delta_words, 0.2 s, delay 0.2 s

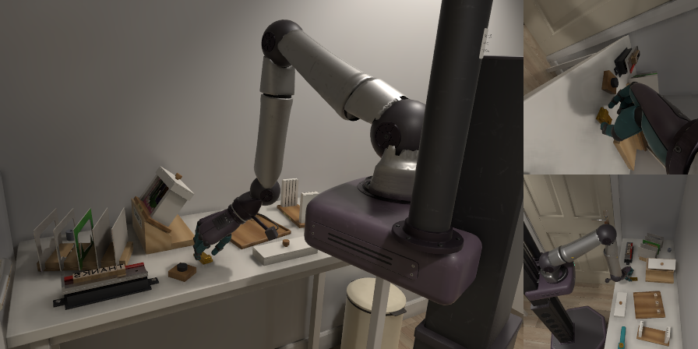R -127 508 929, -32 86 41, -79 0 -61, 19, tips 15 23 124, 15 71 125, 6 43 74, -10 40 66, -22 39 60. Base. Camera 533, 1 29 96, 100 -4 0

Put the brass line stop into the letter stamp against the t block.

R down 6 tipaway 0 close 2t500502500i499498500m500500500r500500499l500500500 B500500500
